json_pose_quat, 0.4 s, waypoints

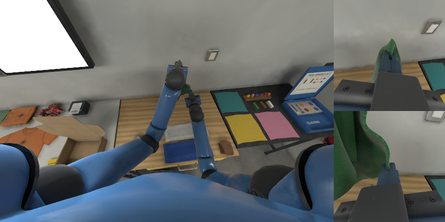R 649 -165 1086, 99 2 -16, 7 -95 30, 3. L 649 -64 1284, 92 -14 -38, -16 -99 -2, 4. Base. Head 0 56. Camera 101 0 1662, 56 0 -83, 0 -100 0
{"right": {"position": [0.649, -0.165, 1.086], "rotation": [0.091, 0.751, 0.123, 0.642], "gripper": 0.003}, "left": {"position": [0.649, -0.064, 1.284], "rotation": [0.037, 0.827, -0.073, 0.557], "gripper": 0.004}, "base": [0.000, 0.000, 0.000], "head": [0.001, 0.977]}

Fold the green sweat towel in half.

{"right": {"position": [0.641, -0.165, 1.103], "rotation": [0.138, 0.757, 0.235, 0.594], "gripper": 0.000}, "left": {"position": [0.642, -0.025, 1.276], "rotation": [0.049, 0.838, -0.103, 0.534], "gripper": 0.001}}
